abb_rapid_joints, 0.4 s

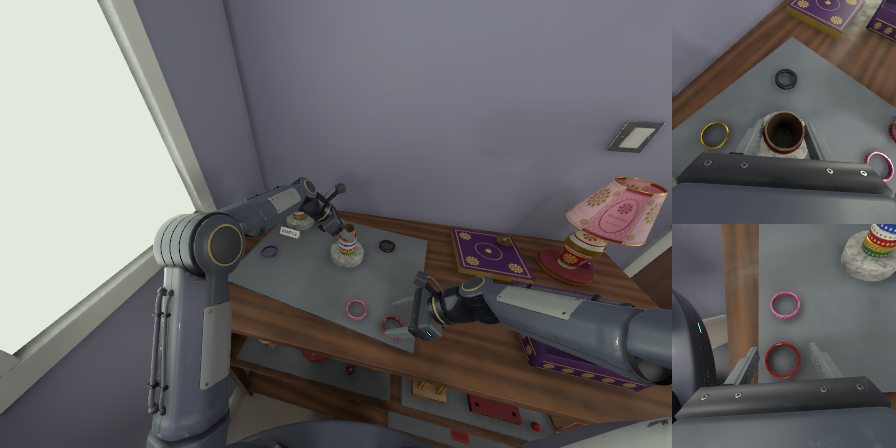R joints 3 6 -4 129 32 39 76, 366 -138 51, 23 60 -77, 94 -35 0, 72. L joints -18 46 -8 64 24 57 109, 626 -18 117, 19 -61 -77, -95 -31 0, 57. Torso joints 372. Base. Camera 59 2 598, 79 3 -62, 3 -100 0
T_ROB_R: MoveAbsJ [3.2,5.5,-4.2,129.0,32.5,38.6,76.0], vmax, fine, tool0;
T_ROB_R: g_MoveTo 72.0;
T_ROB_L: MoveAbsJ [-18.5,46.4,-7.5,63.6,24.3,56.6,108.6], vmax, fine, tool0;
T_ROB_L: g_MoveTo 56.6;
Set_torso [372.0];
Set_base [0.0,0.0,0.0];

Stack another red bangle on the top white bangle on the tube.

T_ROB_L: MoveAbsJ [-18.4,46.4,-7.5,63.7,24.2,56.5,108.5], vmax, fine, tool0;
T_ROB_L: g_MoveTo 71.6;
